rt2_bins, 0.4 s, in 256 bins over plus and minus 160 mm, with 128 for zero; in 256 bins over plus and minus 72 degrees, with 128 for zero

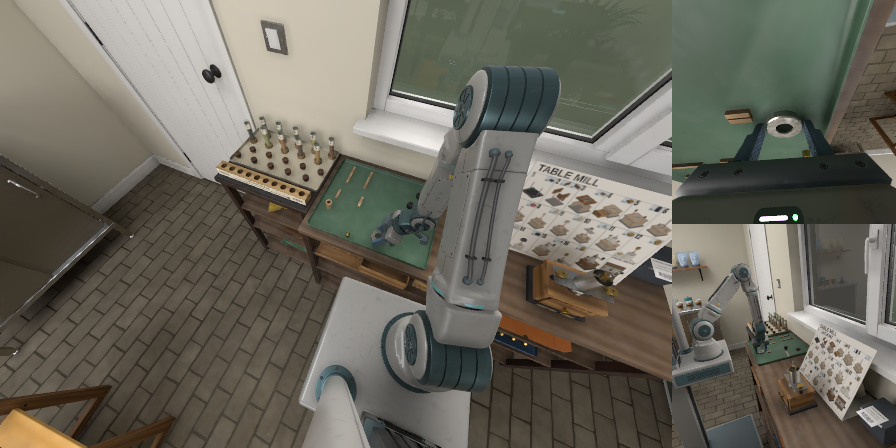R 395 160 20, 2 45 -89, -100 6 0, 56. Base. Camera -14 174 754, 47 18 -87, 35 -94 0

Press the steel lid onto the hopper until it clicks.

0 128 126 135 128 128 128 157 128 128 128
